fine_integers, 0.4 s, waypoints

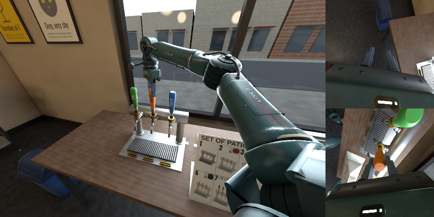R 583 -252 393, -1 0 -100, 100 -8 -1, 33. L 499 401 386, 51 19 -84, 33 -94 -1, 32. Base. Head -29 30. Camera 108 -44 606, 75 -42 -51, -49 -87 0
58285,-25156,39347,-23103,-21243,145,3309,49920,40149,38639,-28761,-4921,-8502,3161,0,0,0,-5148,5308

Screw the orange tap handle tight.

58321,-25178,39342,-29904,-9805,168,2296,49917,40148,38617,-28762,-4922,-8495,3161,-3,-2,-1,-5140,5307
